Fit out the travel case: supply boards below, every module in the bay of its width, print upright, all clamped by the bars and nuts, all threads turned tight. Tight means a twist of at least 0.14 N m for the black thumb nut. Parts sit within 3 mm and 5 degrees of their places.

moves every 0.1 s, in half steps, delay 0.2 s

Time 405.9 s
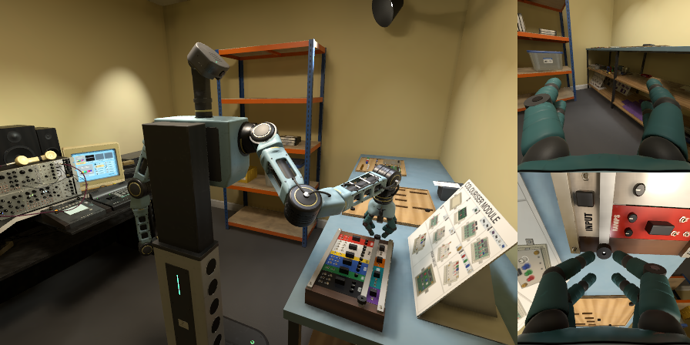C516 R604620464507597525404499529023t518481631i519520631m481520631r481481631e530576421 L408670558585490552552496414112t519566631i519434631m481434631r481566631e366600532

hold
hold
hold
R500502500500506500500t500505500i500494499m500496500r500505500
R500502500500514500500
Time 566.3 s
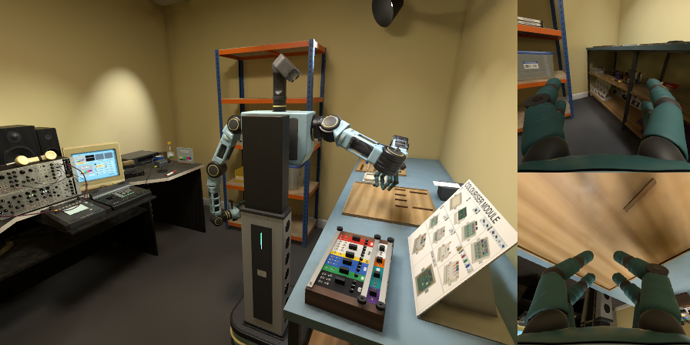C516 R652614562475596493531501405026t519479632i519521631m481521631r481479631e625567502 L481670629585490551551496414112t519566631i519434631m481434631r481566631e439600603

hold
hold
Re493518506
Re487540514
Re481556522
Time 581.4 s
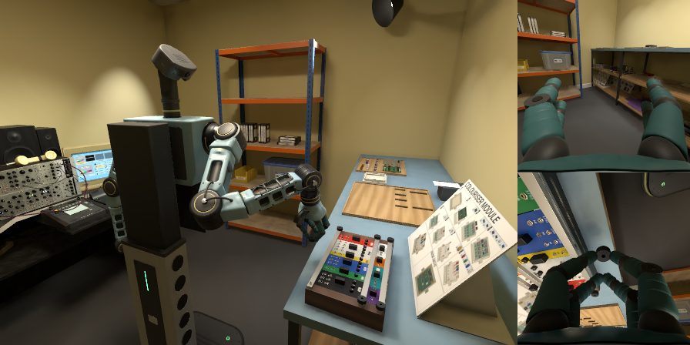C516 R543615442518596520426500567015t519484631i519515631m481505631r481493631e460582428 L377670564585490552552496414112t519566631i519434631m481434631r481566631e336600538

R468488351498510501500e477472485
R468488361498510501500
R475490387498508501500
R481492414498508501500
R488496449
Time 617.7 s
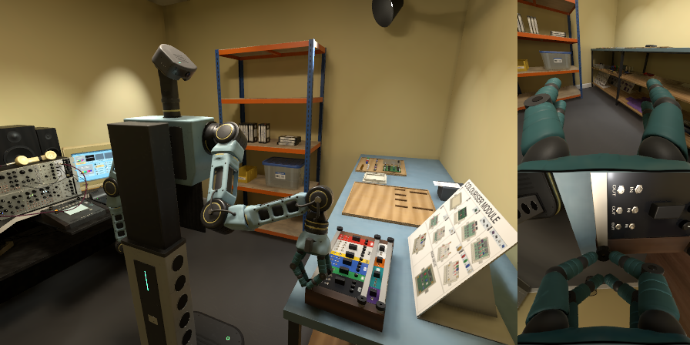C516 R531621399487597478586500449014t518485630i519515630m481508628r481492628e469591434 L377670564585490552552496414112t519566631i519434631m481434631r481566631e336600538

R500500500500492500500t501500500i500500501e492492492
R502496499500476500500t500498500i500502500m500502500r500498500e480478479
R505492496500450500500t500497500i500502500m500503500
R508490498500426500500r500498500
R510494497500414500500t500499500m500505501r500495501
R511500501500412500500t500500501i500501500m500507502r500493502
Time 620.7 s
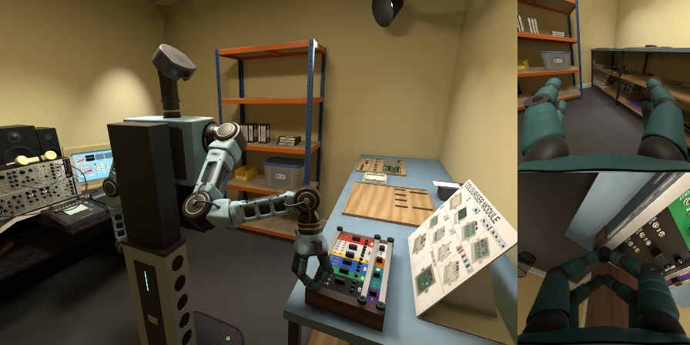C516 R534621399506597474597500523013t519486630i519515631m481505627r481494627e458584430 L377670564585490552552496414112t519566631i519434631m481434631r481566631e336600538

R496500501500546500500
R494500502500548500500
R494500502500548500500
R496500501500542500500
R496500501500532500500
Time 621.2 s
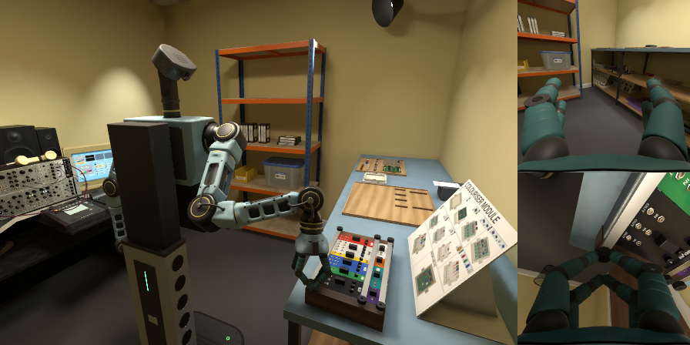C516 R532621399497597474599500489013t518486631i519515631m481505627r481494627e462587431 L377670564585490552552496414112t519566631i519434631m481434631r481566631e336600538

R498500501500524500500
R498500501498518501500
R498500501498518501500
R498500501500516500500
R498500501500518500500
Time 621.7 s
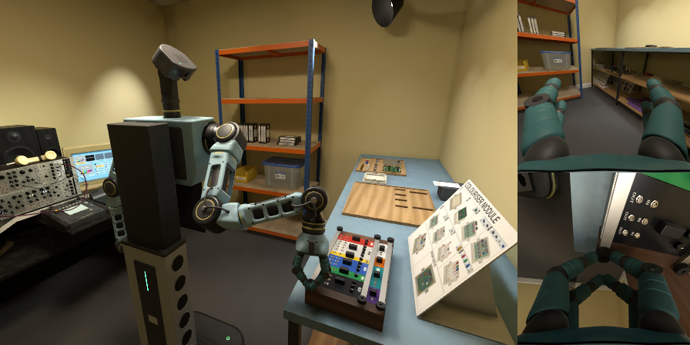C516 R532621399493597475596500472014t518485631i519515631m481505627r481494627e465588432 L377670564585490552552496414112t519566631i519434631m481434631r481566631e336600538

R498500501500518500500
R498500499500518500500
R498500499500516500500
R497500497500516500500
R497500497498516501500
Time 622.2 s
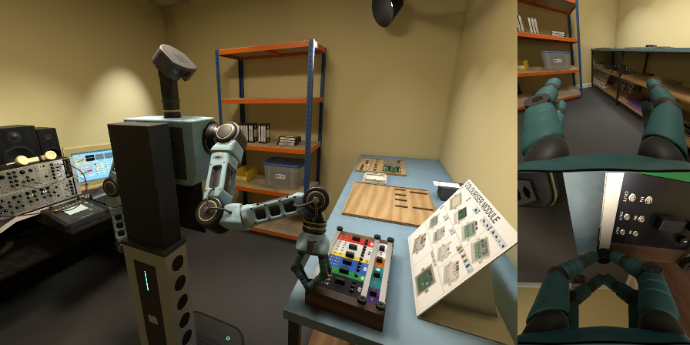C516 R532622400490597476592500461013t519486630i519515631m481505627r481494627e467589433 L377671564585490552552496414112t519566631i519434631m481434631r481566631e336600538

R495500497498522501500
R493500498500532500500e509494494
R493500498500534500500
hold
hold
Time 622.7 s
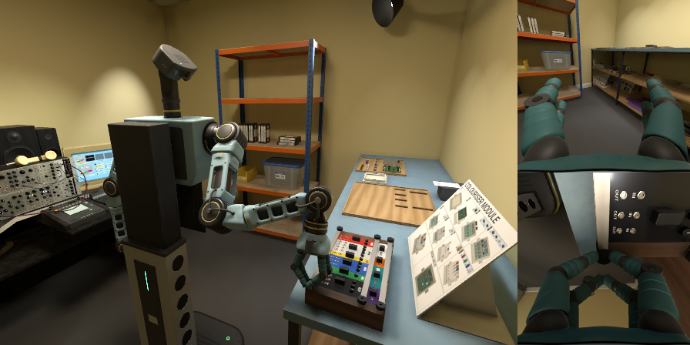C516 R531622400486597478583500445012t519486630i519515631m481505627r481494627e469589433 L377670564585491552552496414112t519566631i519434631m481434631r481566631e336600538

Rt500521490i499467480
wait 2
R498500499500500500500
hold
Ri499467480
R498500499i499467480
Rt500513495i499479490m500486493r500514493
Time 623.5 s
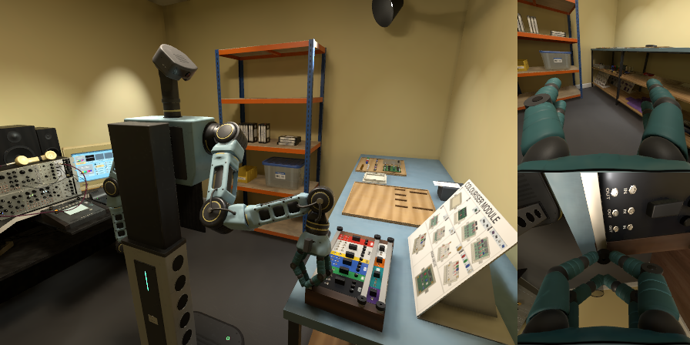C516 R531622400485597479581500441013t518486631i519515631m481505628r481494628e469589433 L377670564585490552552496414112t519566631i519434631m481434631r481566631e336600538

Rt500502499i500496499m500498499r500502499
Rt500498500i500502500m500502500r500498500
Rt500496500i500504500m500504500r500495500
hold
Rr500498500
Rt501500500i500500499m500506501r500496501
R501498502i500499500m500507502r500494502
Rt501500500i500500501m500508502r500493502
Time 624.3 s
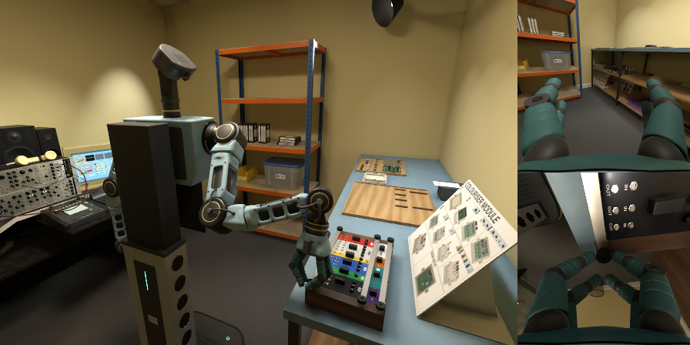C516 R531622400485597479581500441021t518481631i519519631m481510628r481489628e469589433 L377670564585490552552496414112t519566631i519434631m481434631r481566631e336600538

Rt500499500m500506502r500494502
hold
Rm500503501
Rr500498501
R499498498500498500500
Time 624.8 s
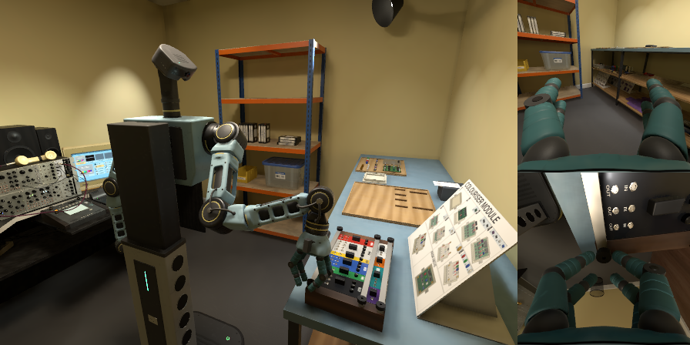C516 R531621400485597479581500441022t519481631i519519632m481518631r481482631e469589433 L377670564585490552552496414112t519566631i519434631m481434631r481566631e336600538

R496498495501492502500i500500499
R498494494501468502500
R503490495501438502500
R510488497500414500500
R510492497500404500500
R511500501500406500500
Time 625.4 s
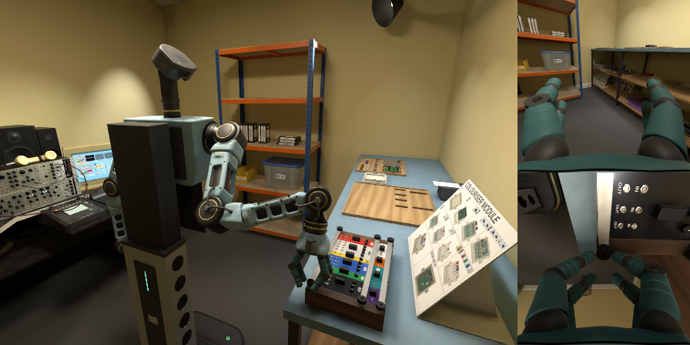C516 R532620398493597475597501474022t519481631i519519631m481519631r481481631e465586430 L377670564585490552552496414112t519566631i519434631m481434631r481566631e336600538

R511508501500410500500
R509510502500434500500
R505508503
R502504501
hold
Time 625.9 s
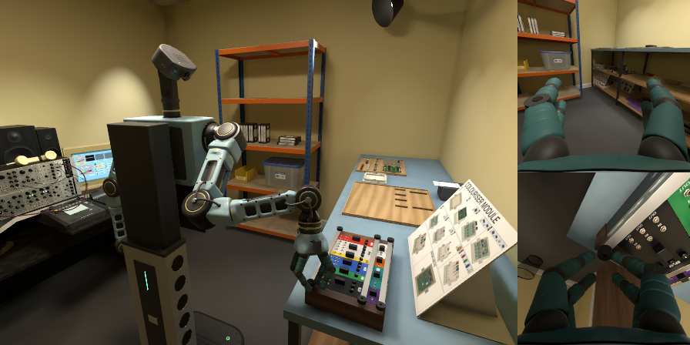C516 R534621398505596474597501523022t519481631i519519631m481519631r481481631e457582428 L377670564585490552552496414112t519566631i519434631m481434631r481566631e336600538

hold
hold
R501500504
hold
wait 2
Rt500504500i500496500m500496500r500505500
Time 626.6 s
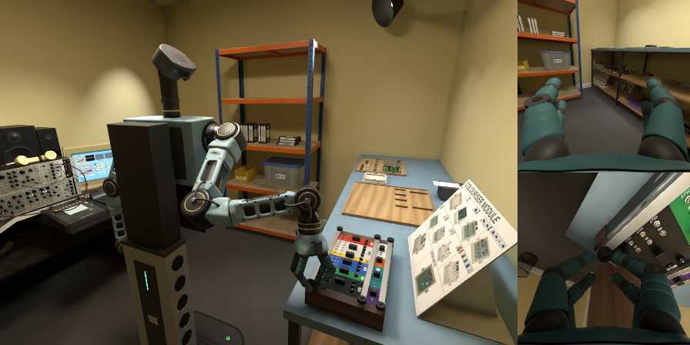C516 R534622398506596474597501524022t519481631i519519631m481519631r481481631e457582428 L377670564585490552552496414112t519566631i519434631m481434631r481566631e336600538

hold
Ri500496500m500496500r500505500
Rt500499500i500501500m500496500r500505500
R501500502m500496500r500505500
Rm500496500
Ri500498500m500499500r500501500
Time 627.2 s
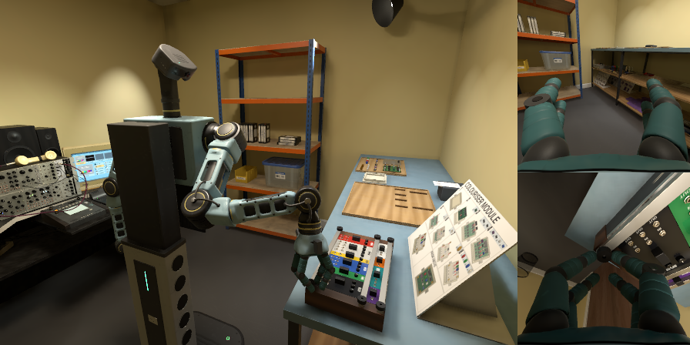C516 R534622399506597474597501524020t519483631i519519631m481513631r481488631e457582428 L377670564585490552552496414112t519566631i519434631m481434631r481566631e336600538

Rt500511497i500483494m500486494r500515493
Rt500520491i500469484m500473484r500528483
Rt500526487i500462476m500466476r500534475
Rt500524487m500471479r500529478
R501498502502506499500t500524487i500462476m500470479r500529478
R499498502502516499500
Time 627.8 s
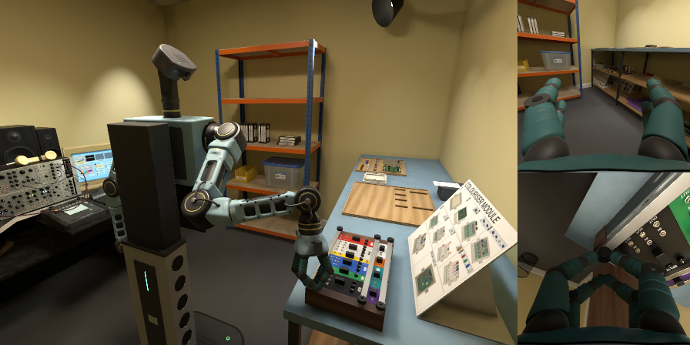C516 R534622398506596474597501523013t519486630i519515630m481506628r481496628e457582428 L377670564585490552552496414112t519566631i519434631m481434631r481566631e336600538

R498498501502526499500
R496498501500532500500
R496498501500536500500
R496498501500538500500
R496498501500538500500
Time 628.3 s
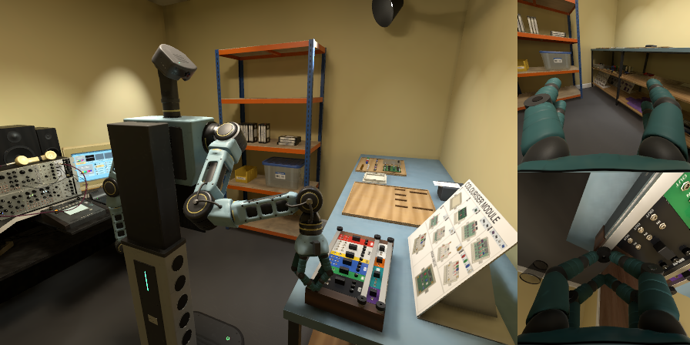C516 R533622398502597475600500506013t519486630i519515630m481506628r481496628e459583429 L377670564585490552552496414112t519566631i519434631m481434631r481566631e336600538

R494498502500538500500
R497498503500530500500
R497498503500524500500
R499498502498518501500
R501498502500498500500
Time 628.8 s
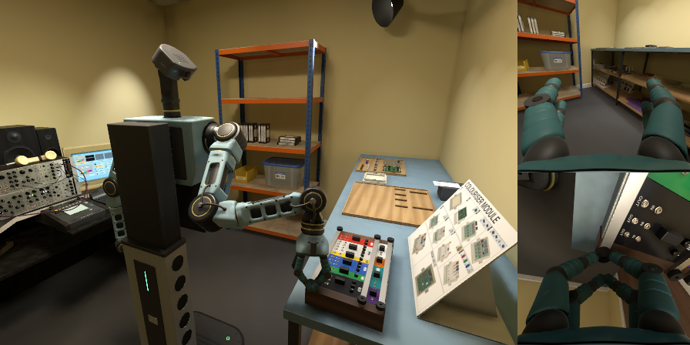C516 R532622398496597475598500481013t518486630i519515630m481506628r481496628e462585430 L377670564585490552552496414112t519566631i519434631m481434631r481566631e336600538

hold
hold
hold
hold
Rt501520491i500469483m500476484r500524484
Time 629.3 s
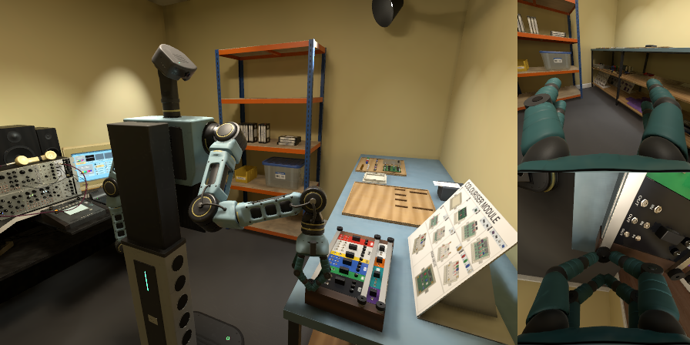C516 R532622398496597475599500484014t517485630i519515631m481506629r481495628e462585430 L377670564585490552552496414112t519566631i519434631m481434631r481566631e336600538

Rt500508497i500487495m500490495r500510495
Rt500499500i500501500m500501500r500499500
Rt500497500i500503500m500503500r500497500
Ri500503500m500503500r500497500
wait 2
Rt500501500m500505501r500493501
Rt501500500m500507501r500491501
Rt501499501m500508502r500491502
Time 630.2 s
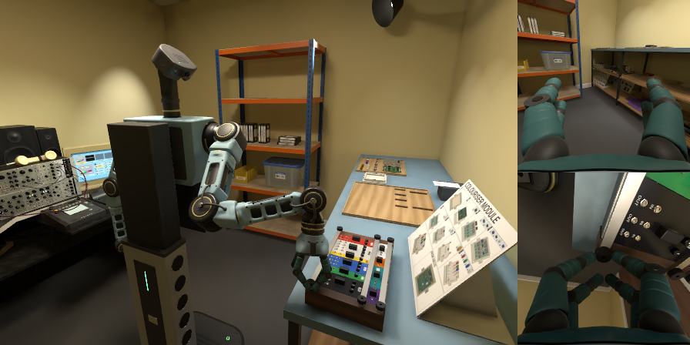C516 R532622398496597475599500484019t518483630i519518631m481511629r481489629e462585430 L377670564585490552552496414112t519566631i519434631m481434631r481566631e336600538

Rm500505501
Rm500503501
hold
Rm500502500r500499500
Ri500501500m500502500r500499500
R502492499t500498500i500503500m500503500r500497500
R506472498500498500500
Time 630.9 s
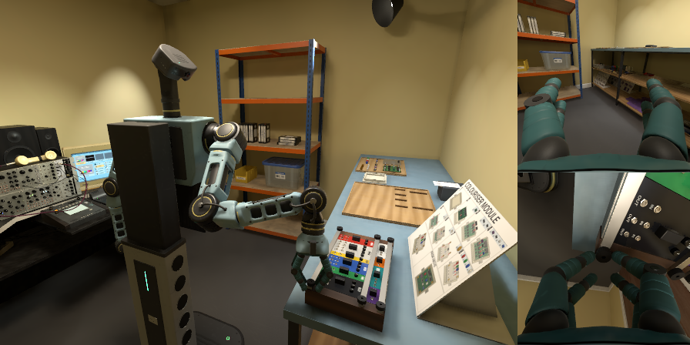C516 R532622398496597475599500484021t519481631i519519631m481518630r481482631e462585430 L377670564585490552552496414112t519566631i519434631m481434631r481566631e336600538

R525460487500490500500t500498500
R560460469498476501500
R594472449498462501500
R618486439498452501500
R620498438498452501500
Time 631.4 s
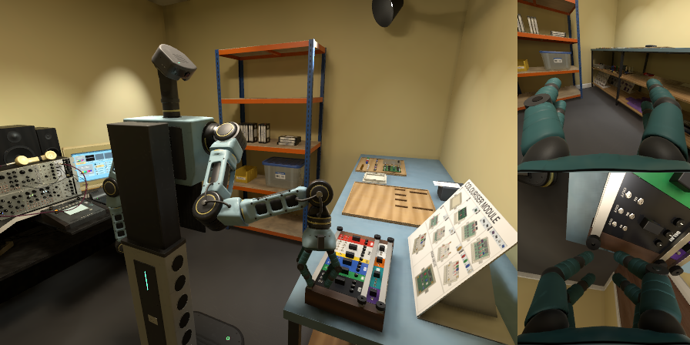C516 R540615394498597475600500495026t519479631i519521631m481521631r481480631e470581425 L377670564585490552552496414112t519566631i519434631m481434631r481566631e336600538

R606510446498456499500
R580520459497466497500e567490502
R548534477e544512515
R522536490498490499500
R508528498
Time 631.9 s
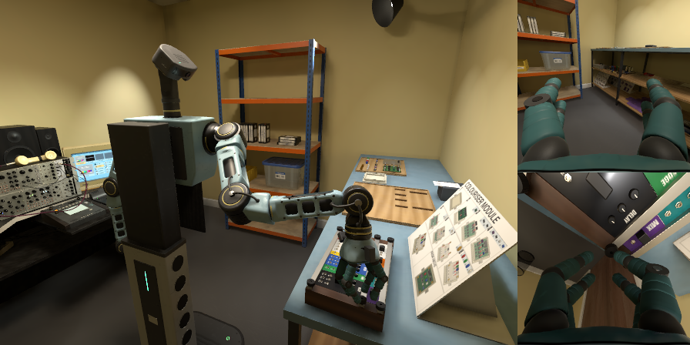C516 R561618383505597475597500523026t519479631i519521631m481521631r481479631e487575423 L377670564585490552552496414112t519566631i519434631m481434631r481566631e336600538

hold
hold
R498498501499500498500
Rm500501501
R499498502
